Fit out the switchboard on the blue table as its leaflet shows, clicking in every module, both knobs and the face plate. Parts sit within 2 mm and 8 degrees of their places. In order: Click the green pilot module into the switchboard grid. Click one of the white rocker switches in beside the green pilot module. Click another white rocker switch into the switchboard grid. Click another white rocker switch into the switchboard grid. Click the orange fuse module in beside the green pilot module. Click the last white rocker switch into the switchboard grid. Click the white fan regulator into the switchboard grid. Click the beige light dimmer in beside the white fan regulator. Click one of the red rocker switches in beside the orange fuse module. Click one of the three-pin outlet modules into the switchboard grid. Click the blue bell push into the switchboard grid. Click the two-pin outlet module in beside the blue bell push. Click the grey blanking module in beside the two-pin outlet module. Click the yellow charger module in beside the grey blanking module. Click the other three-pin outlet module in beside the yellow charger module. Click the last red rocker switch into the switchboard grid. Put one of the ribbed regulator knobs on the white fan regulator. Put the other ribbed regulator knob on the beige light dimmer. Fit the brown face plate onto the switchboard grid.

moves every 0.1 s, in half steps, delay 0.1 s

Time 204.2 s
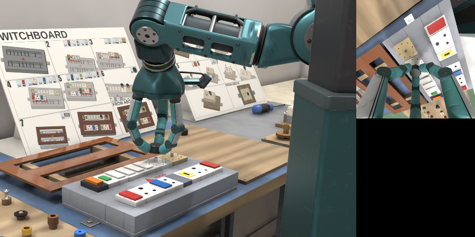C513 R492568474500600500483500402020t500482652i515509652m483510652e554513448

Ri486492492m515490491
R500502500m514490492
R502504499m514490492
R502506499501500502500m514490492
R502508499m514490492
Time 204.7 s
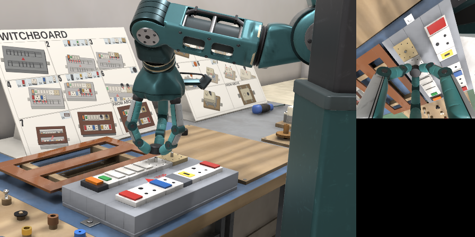C513 R492569474499600500483500402020t500481652i515509652m483510652e554513448

R502512499m514490492
R502514499m514489492
R500514500m514489492
R500510500m514489492
R500508500m514489492
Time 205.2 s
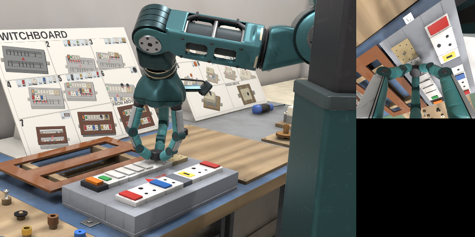C513 R492572474499600501483501402020t500481652i515509652m483510652e555513448

R500504500i486492493m514489492
Rm514489492
Rm514489492
Rm514489491
Rt500509496i489494495m511492494
Rt500503498i496498498m504497498
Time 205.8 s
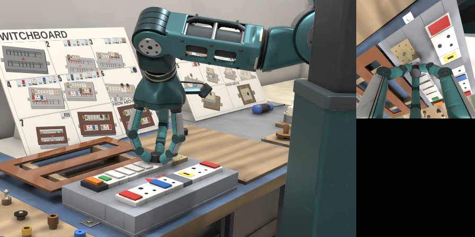C513 R492573474499600501483500402020t500481652i515509652m483510652e555513448

Rt500499500i501500500m499500500
Rt500499500
Rt500499500i501501500m499501500
Rt500498500i502501500m498501500
Rt500497500i503501500m498501500
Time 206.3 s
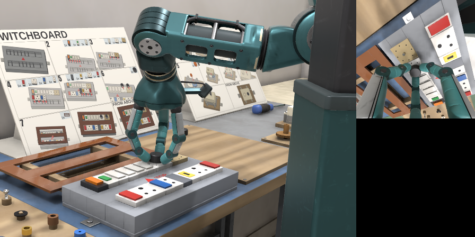C513 R492573474499600501483500402025t500479652i517510652m481511652e555513448

Rt500498500
Ri503502500
Rt500499500
R500498500
R500486500m499500500
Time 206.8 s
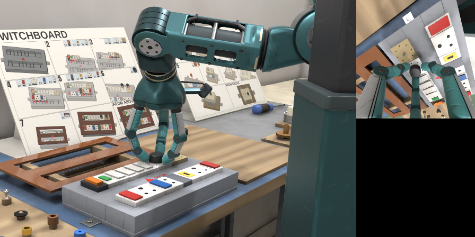C513 R492573474499600501483500402031t500477652i520512652m480512652e555513448

R500476500t500502500i497499500m502499500
R500476500499500498500t500504500i496497500m504498500
R500484500498500496500
R498490501t500504500i495497500m504498500
R498494501t500504500i496497500m504498500
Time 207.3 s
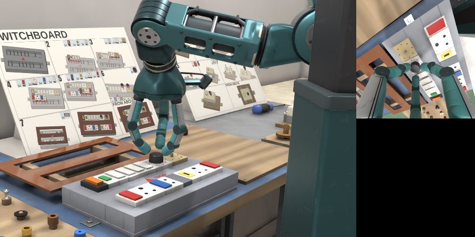C513 R492568474500600500483500401025t500479652i518510653m482510652e554513448

Rt500504500i495497500m504498500
R498500501t500504500i495497500m504498500
R498502501t500504500i495497500m504498500
R498504501t500504500i495497499m504498500
R500506500t500504500i495497499m504498500
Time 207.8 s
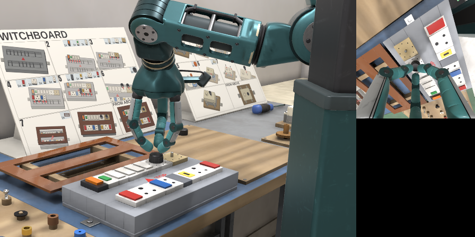C513 R492568474500600500483500401011t500485652i511506653m487507652e554513448

R500506500t500504500i495497500m504498500
R502510499t500504500m504497500
R502514499t500504500m505497500
R502518499t500505500
R503524501t500502500i498499499m502499499
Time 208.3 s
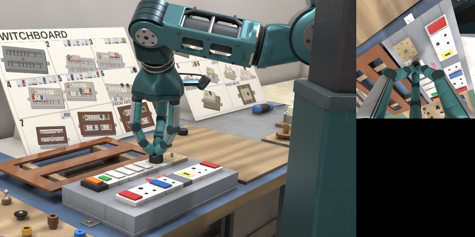C513 R491569474500600500483500401001t500491653i506503653m492505653e554513448

R503524501t500507496i489494494m510494494
Rt500517489i477487484m522487484
Rt500526483i468481472m532482473
Rt500525483i467481472m532482473
R501520502i468482473
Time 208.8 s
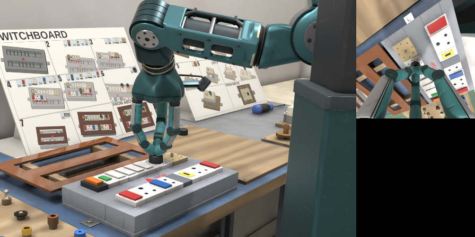C513 R491570474500600500483500402000t500494651i505503652m494503652e553513448

R501508502t500514490i478487483m521488483
R502494504t500496498i500500496m500500496
R502482508t500483501i515509501m485509501
R502474519500502500500t500482502i517510501m484509501
R508482540500504500500
R511492565500508500500
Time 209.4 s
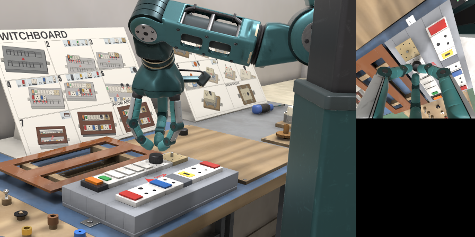C513 R492567476500600500482500402021t500479652i515509652m484509652e554513448

R515500591500510500500
R516502612500510500500
R518500620
R519500622502504499500
R520500621
